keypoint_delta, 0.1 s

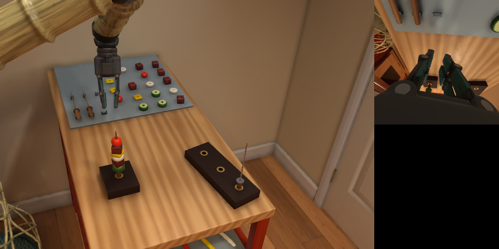R -217 700 1073, 5 93 -36, 99 0 14, 24. Base. Camera 803, 3 59 81, 100 -5 0

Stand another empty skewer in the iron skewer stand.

R455513551515486469514486477
